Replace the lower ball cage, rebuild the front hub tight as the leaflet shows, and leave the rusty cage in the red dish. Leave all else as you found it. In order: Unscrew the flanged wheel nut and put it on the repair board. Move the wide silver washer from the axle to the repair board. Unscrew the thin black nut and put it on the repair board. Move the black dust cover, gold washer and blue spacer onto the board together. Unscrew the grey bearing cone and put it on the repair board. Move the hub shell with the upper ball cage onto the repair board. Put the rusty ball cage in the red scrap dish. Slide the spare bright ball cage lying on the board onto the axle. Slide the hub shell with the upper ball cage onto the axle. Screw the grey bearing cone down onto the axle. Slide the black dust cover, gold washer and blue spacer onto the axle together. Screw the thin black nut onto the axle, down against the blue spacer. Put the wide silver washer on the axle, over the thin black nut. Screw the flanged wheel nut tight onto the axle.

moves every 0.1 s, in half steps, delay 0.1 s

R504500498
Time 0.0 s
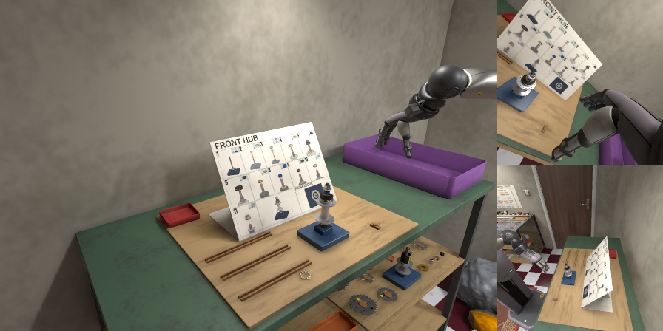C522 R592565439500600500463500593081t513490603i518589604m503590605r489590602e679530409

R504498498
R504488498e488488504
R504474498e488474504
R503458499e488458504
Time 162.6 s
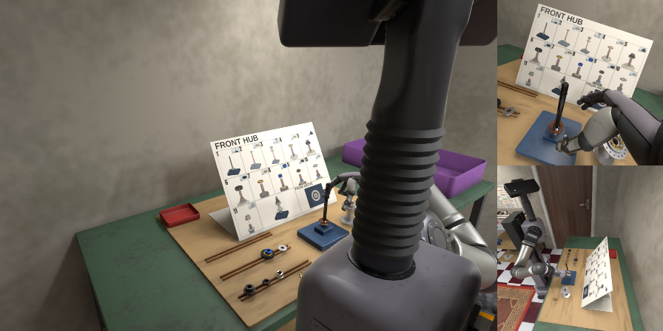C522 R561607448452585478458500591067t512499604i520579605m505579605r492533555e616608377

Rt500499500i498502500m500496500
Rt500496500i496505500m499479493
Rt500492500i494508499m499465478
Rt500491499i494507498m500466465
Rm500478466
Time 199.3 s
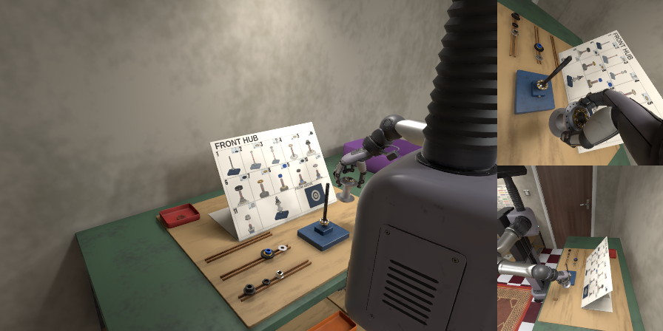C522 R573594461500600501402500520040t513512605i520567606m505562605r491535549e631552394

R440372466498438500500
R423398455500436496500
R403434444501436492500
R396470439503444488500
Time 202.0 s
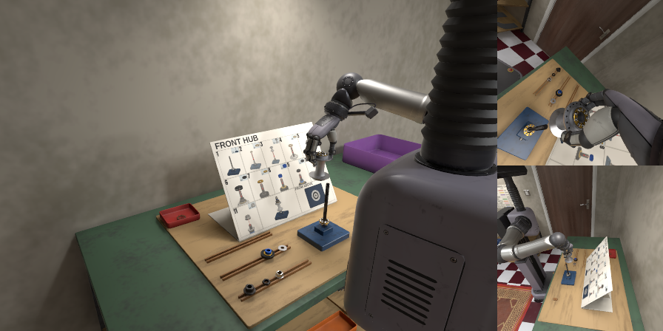C522 R551574445508600503409508459040t513512605i520567606m505562605r491535548e619544406

R530512494
R514512495
R504514496
R500518498500500498500
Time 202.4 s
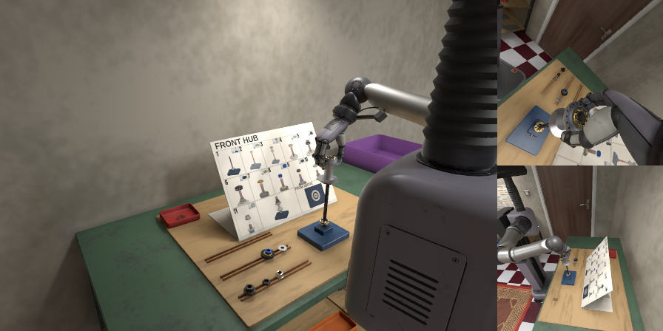C522 R555577445508600502409508459040t513512605i520567606m505562605r491535548e621545404

R498514498
R498508498t502508499i498495499
hold
hold
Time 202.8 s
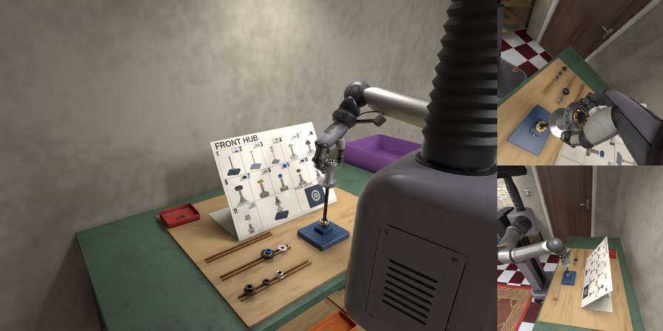C522 R555579445509600502409509459040t514512605i519567605m505562605r491535548e622546404

hold
R498516498
R498538498t500507499i500495500
R500560498
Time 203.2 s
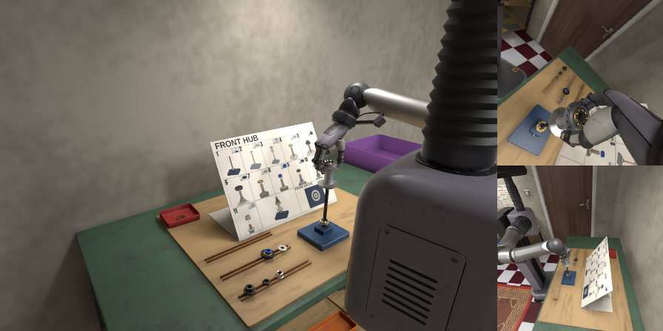C522 R555582445509600503409509459040t514512604i519567605m505562605r491535548e622546404

R500570498
R500568498
R498560498
R498538498
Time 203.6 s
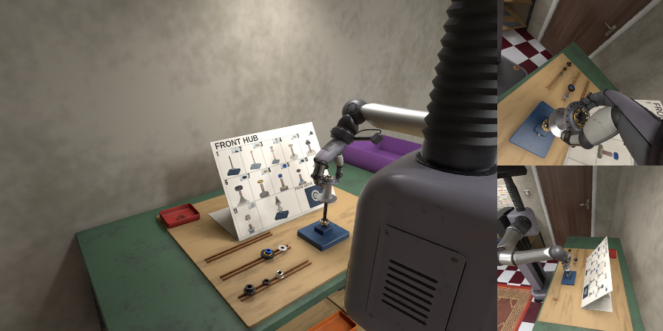C522 R555593445509600502409509459040t514512604i519567605m505562605r491535548e622547404

hold
Rt499507500
hold
hold
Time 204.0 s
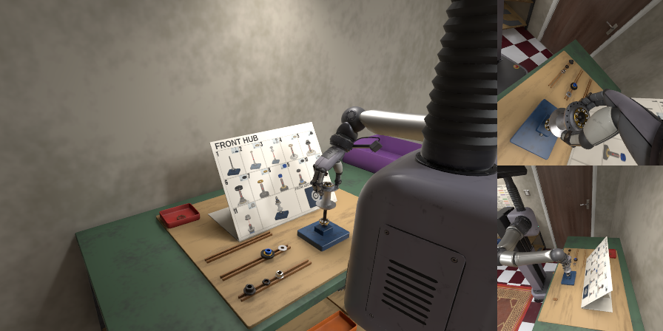C522 R555596445509600502409509459040t512512605i519567605m505562605r491535548e622547404

hold
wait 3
R498528498
R498556500
R498564500
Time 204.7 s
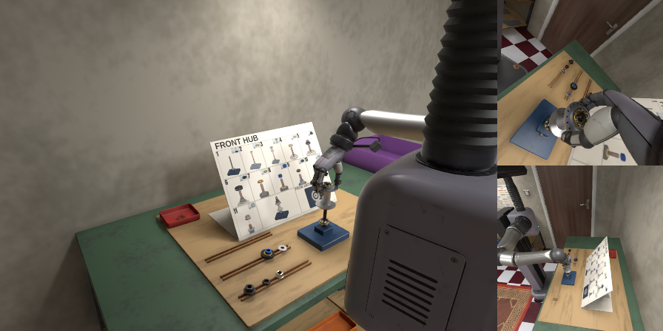C522 R555598445509600503409509459040t512512605i519567605m505562605r491535548e622548404

R500550498
R498530498
R498518498502502498500
R498508498504516494500
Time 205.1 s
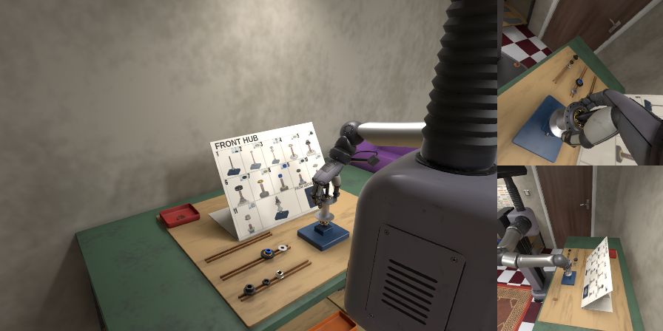C522 R555606445509600502409509459040t512512605i519567605m505562605r491535548e621548404

R498504498507530490500
R498500498507542490500
R496498500506540492500
R498498500502508500500
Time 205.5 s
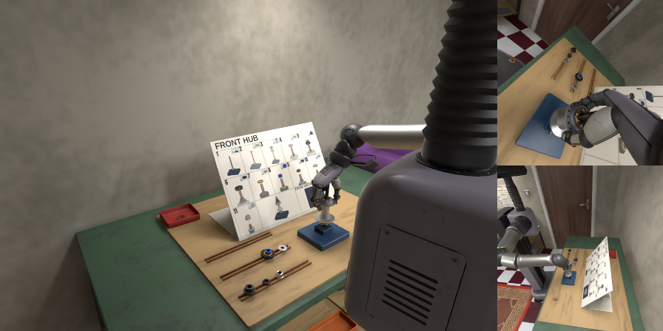C522 R555607445514599503404515475039t512513605i519566605m505562605r491535548e624549402

R498498500495472508500
R500500500491444515500
R500500500491438517500
R500500500495468508500
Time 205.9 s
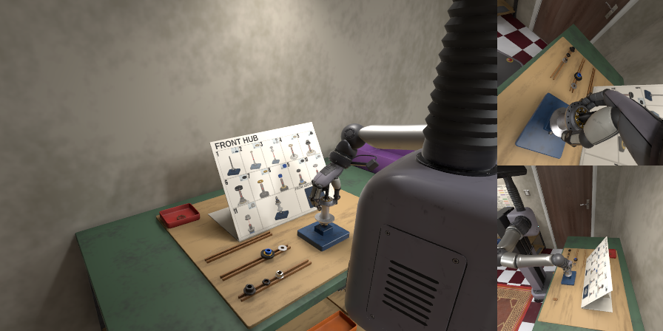C522 R555608445509600503408510461039t512513605i519566605m505562605r491535548e621548405

R498498498500502498500
R498498498502516494500
R498498498502514496500
hold
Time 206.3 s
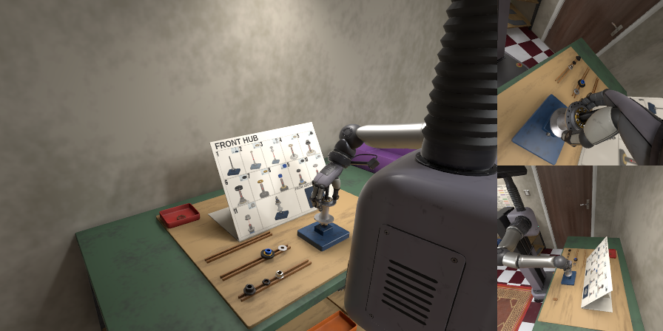C522 R555608445509600503410509457039t512513605i519566605m505562605r491535548e621548405

Rt501506499i500496500m500498499
hold
hold
Rt501505500i500497500m500499500
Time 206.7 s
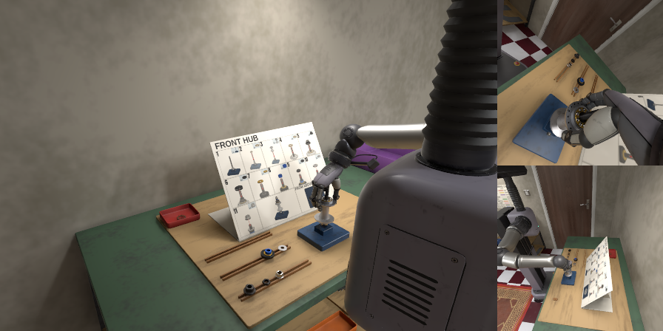C522 R555608445509600503409509459038t513513605i520566605m505561604r491535548e621548404

R498498498500498500500t500502500i500499500m500500501
Rt500499500i500501500m500501500
R498498498500500500500t500498500i500502500m500502500
Rt500497500i500503500m500504500
Rt500496500i500504500m500505500
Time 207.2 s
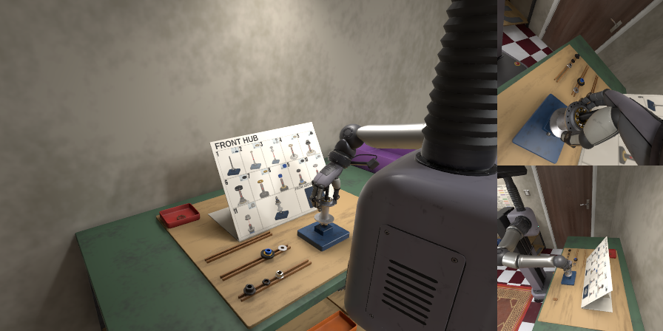C522 R555608445509600503410509458042t513511605i520568605m505562605r491535548e621548404

Rt500489500i500512500m500515500r500499503
R500494498i500509500m500514500r500499505
R500468498
R500442498r500500504
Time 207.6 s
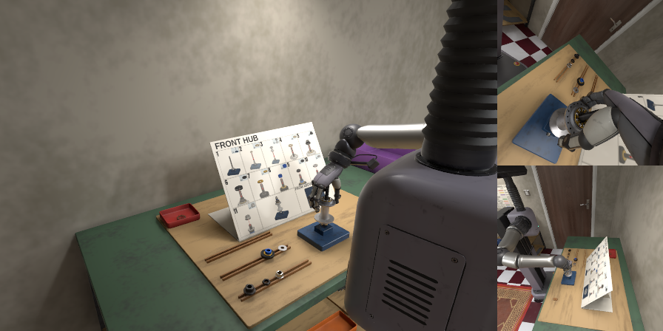C522 R555607445509600503409509459064t513501605i520578605m505577605r491534552e622548404

R498446498
R498466498
hold
hold
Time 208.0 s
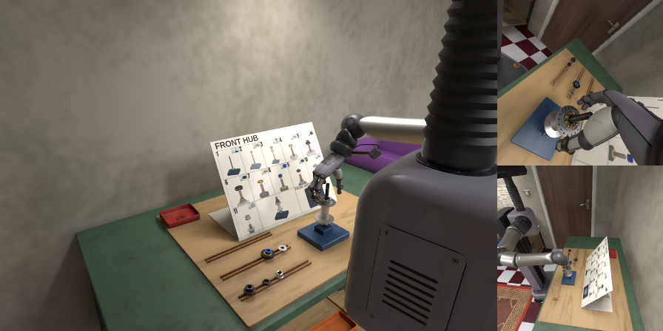C522 R555600445509600503409509459067t513499605i520579605m505579605r491534555e622548404

hold
hold
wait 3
R498480498500474498500t500508500i500492500m500491500
R498460498500446498500t500511500i500488500m500488500
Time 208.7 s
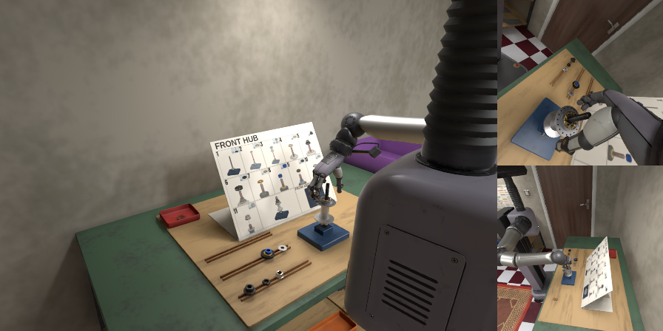C522 R555599445509600503411509456064t513500605i520577605m505577605r491534555e622548404

R498438498500416500500t500511500i500489500m500488500
R496430496500402500500t500510500i500488500m500488500
R483434481498410502500t500510500i500493500m500493500
R464446462496428502500t500509500i500494500
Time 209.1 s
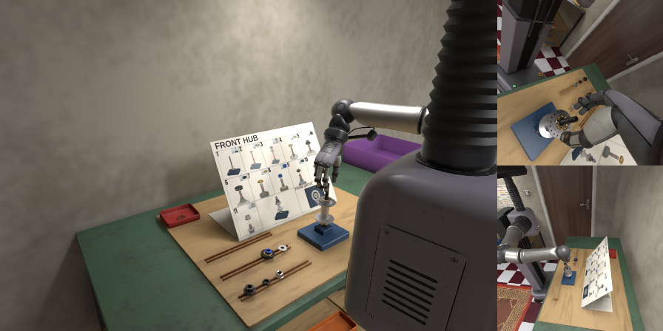C522 R554589444506600507443509418036t513514605i520562606m505562605r491534555e614542410

R440468436494446504500t500499500i500498500
R421488417492456503500t500503499i499495499m500496499r500500499
R408502404492460501500t500501500i500499500m500499500r500500501e454492523
R402506400492462501500t500507499i500497500m500498500r500500499e446490525
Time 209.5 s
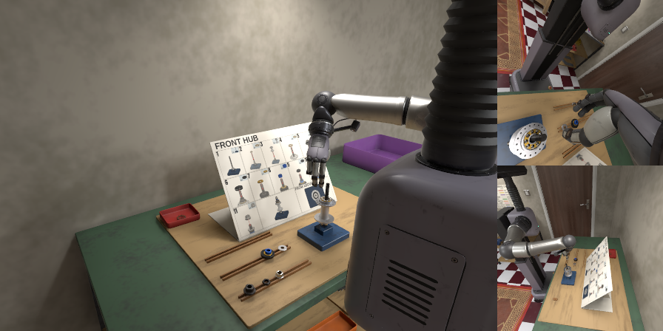C522 R542585432503600505469505405028t513518604i520558605m505559605r491534555e607539414

R402510398492462503500t500502500i500501500r500500501
R404514398494462504500t500503500i500498500m500498500
R406526400494458504500t500499500i500501500m500500501
R410540402496452502500
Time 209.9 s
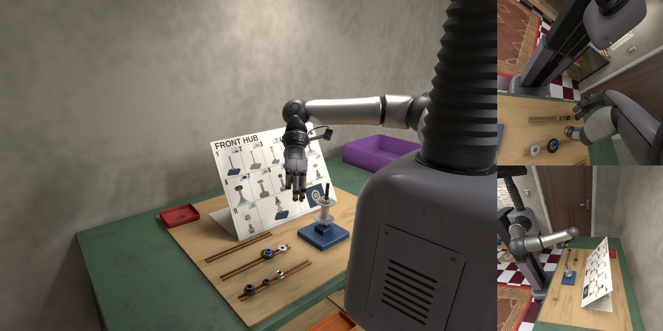C522 R526588415501600501492501400024t513521604i520558605m505558605r491534555e594537418

R414558406496444502500i500501500
R417572413498440502500e377514514
R421582417498438502500e367526506
R423586419500438502500e364536495
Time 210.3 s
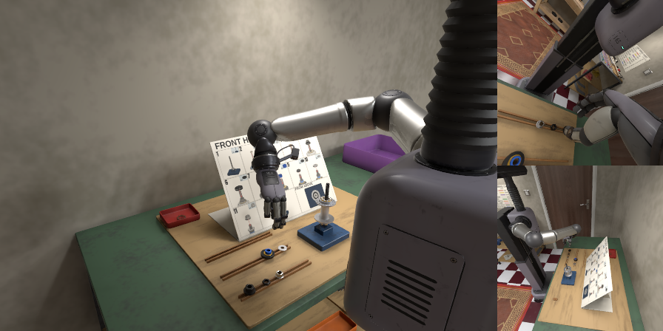C522 R512599401500600500526500403027t513520604i520559605m505559606r491534555e574538421

R429588421500438500500
R434590428500442500500
R455586449500460502500
R476578470
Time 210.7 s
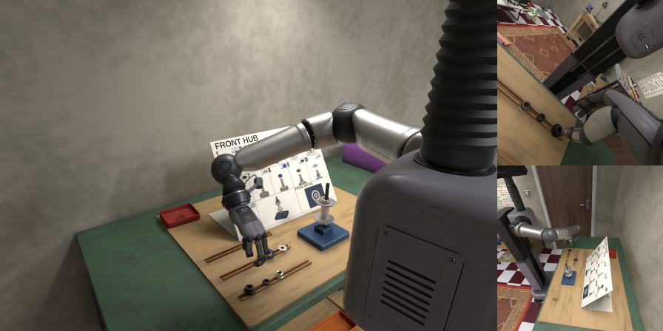C522 R501614389501600499556499417027t513520604i520559605m505559606r491534555e552545418

R493552488
hold
R500506498502500500500
hold
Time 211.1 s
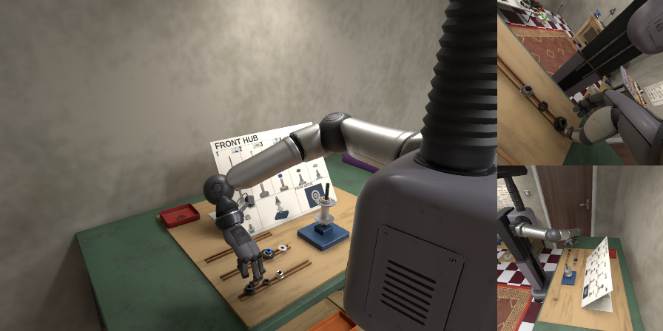C522 R500621388500600499558500419027t513520604i520559605m505559606r491534555e550548417

hold
hold
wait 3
R500516498
R500530496
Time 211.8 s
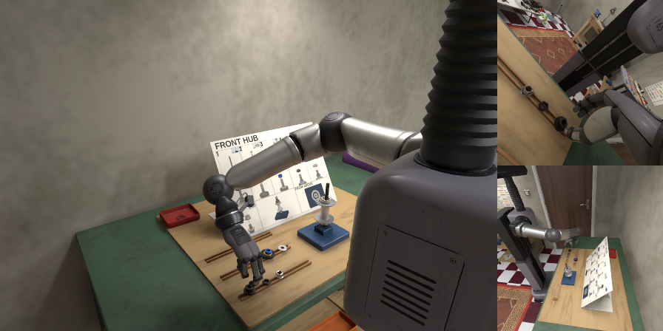C522 R500621388500600500558500419027t513520604i520559605m505559606r491534555e549548417

R500542496
R500540496
R500528498
hold
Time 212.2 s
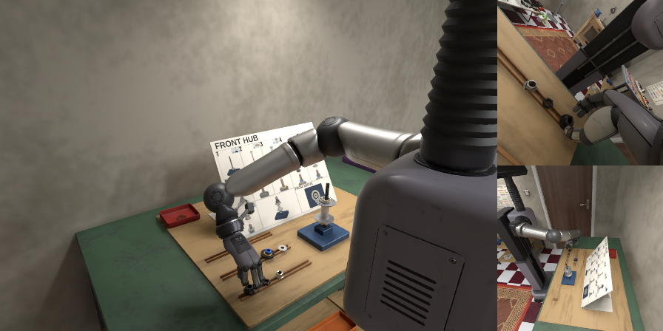C522 R500627388500600500558500419027t513520604i520559605m505559606r491534555e548551416

hold
hold
hold
Rt500504500i500495500m500494499
hold
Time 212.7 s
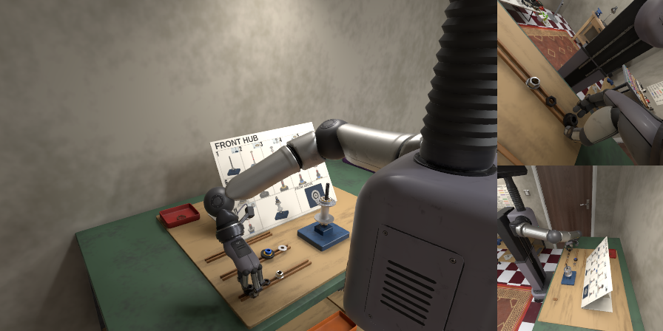C522 R500628388500600500558500419025t513520604i520558605m505558606r491534555e548551416

Rt500504500i500495500m500494499
Rt500504500i500495500m500495500
Ri500495500m500496500
Rt500503500i500495500m500496500
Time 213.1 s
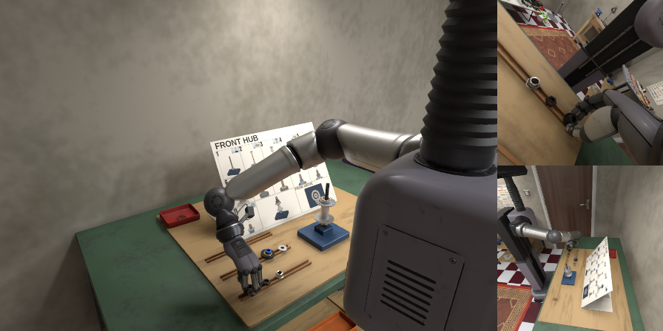C522 R500628388500600500558500419014t513525604i520552606m505551605r491534555e548551416

Rt499500500i500499500m500499500
Rt500505499i499498499m500499499r500500499
Rt501508498i499497499m500498499r500500497
hold
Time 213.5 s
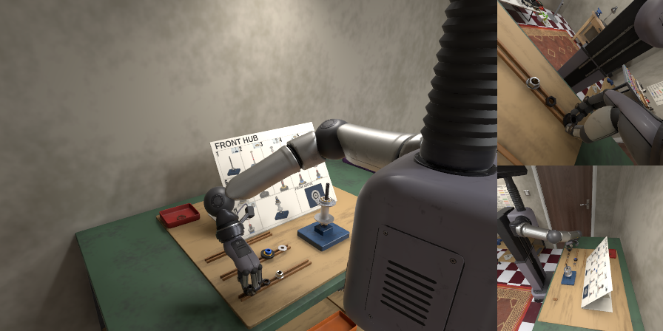C522 R500628388500600500558500419013t513525604i520551605m505551605r491534554e548551416

R500496498i500496499m500496499
R500488498t500504499i500497499m500497499r500500498e506504502
R500478498r500500498e508496503
R500468496
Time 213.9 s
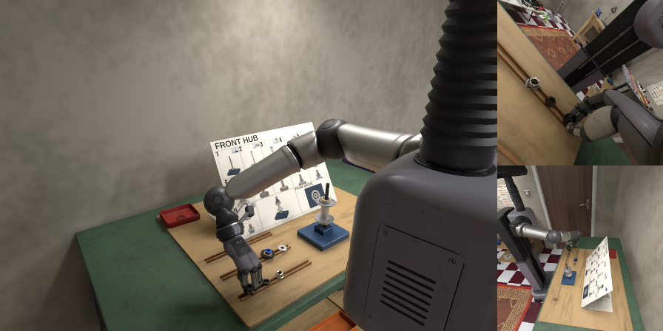C522 R500627388500600500558500419012t513526604i520550605m505550605r491534552e549551416

R509456509t501505499r500501498
R528444528500498500500
R549434549500496500500
R562424562
